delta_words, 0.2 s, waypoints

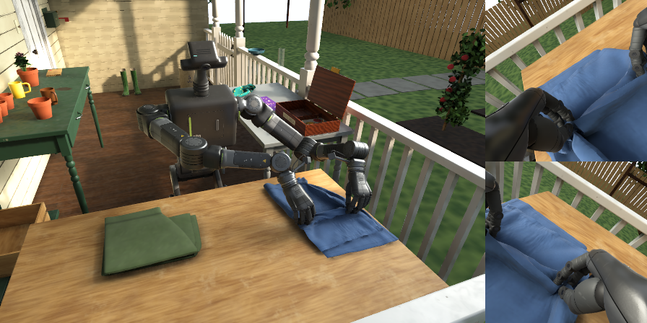R 226 730 870, 19 98 4, 45 -5 -89, 0, tips 16 46 121, 30 54 125, 6 57 127, -13 49 121, -28 51 109. L 395 732 927, -18 98 -8, -18 5 98, 0, tips 17 -49 121, 24 -58 126, 5 -56 125, -12 -45 120, -27 -52 109. Base. Camera 756, 0 50 87, 100 0 0

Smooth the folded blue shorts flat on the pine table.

R left 1t504530482i490484492m499484492r500500500l500501500 L down 1t504473484i495524489m500511494r500497501l500499500 B500500500
